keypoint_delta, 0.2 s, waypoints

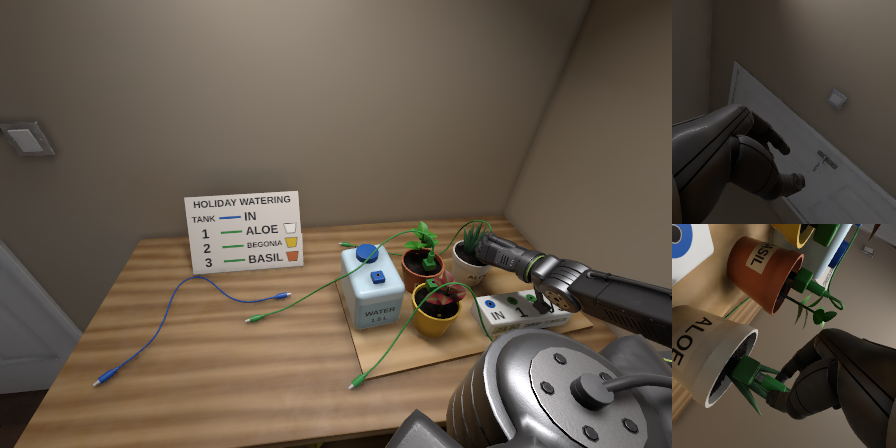R 353 473 540, 23 29 93, -97 0 24, 3, tips 13 28 104, 13 50 105, 6 38 53, -9 36 47, -18 35 42. L -493 373 95, -58 53 62, 23 83 -50, 14, tips 13 -21 105, 13 -58 105, 6 -37 62, -8 -33 55, -18 -34 49. Base. Head -46 37. Camera 625, 0 61 79, 100 0 0

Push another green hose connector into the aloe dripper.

R500501498495500502504500500t502513497i502487496m499500500r500500500l501500500 L500500500500500500500500500t500500500i500500500m500500500r500500500l500500500 B500500500
